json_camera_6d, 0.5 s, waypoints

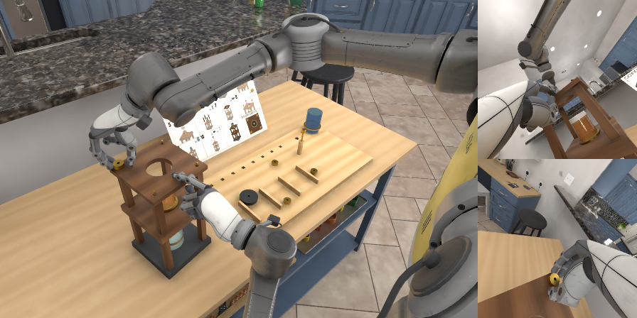R -273 6 772, -1 75 66, -100 -3 2, 26, tips 15 28 134, 26 69 135, 7 71 135, -11 44 71. L -121 101 776, -76 7 64, 41 83 39, 0, tips 27 -85 102, 31 -118 131, 5 -44 70, -11 -40 63. Base. Camera 836, 2 -76 -65
{"right": {"position": [-0.273, 0.006, 0.772], "rotation": [-0.036, 0.658, -0.752, -0.999, -0.034, 0.018], "gripper": 0.026, "thumb": [0.015, 0.028, 0.134], "index": [0.026, 0.069, 0.135], "middle": [0.007, 0.071, 0.135], "ring": [-0.011, 0.044, 0.071]}, "left": {"position": [-0.121, 0.101, 0.776], "rotation": [0.505, -0.559, 0.658, 0.406, 0.826, 0.391], "gripper": 0.000, "thumb": [0.027, -0.085, 0.102], "index": [0.031, -0.118, 0.131], "middle": [0.005, -0.044, 0.070], "ring": [-0.011, -0.040, 0.063]}, "base": [0.000, 0.000, 0.000]}

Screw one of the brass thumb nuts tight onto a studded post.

{"right": {"position": [-0.274, 0.006, 0.773], "rotation": [-0.123, 0.645, -0.754, -0.992, -0.098, 0.078], "gripper": 0.016, "thumb": [0.016, 0.038, 0.132], "index": [0.025, 0.063, 0.134], "middle": [0.006, 0.065, 0.134], "ring": [-0.011, 0.044, 0.072]}, "left": {"position": [-0.122, 0.105, 0.779], "rotation": [0.494, -0.557, 0.667, 0.424, 0.825, 0.374], "gripper": 0.000, "thumb": [0.028, -0.086, 0.102], "index": [0.030, -0.100, 0.136], "middle": [0.006, -0.043, 0.069], "ring": [-0.011, -0.040, 0.064]}, "base": [0.000, 0.000, 0.000]}
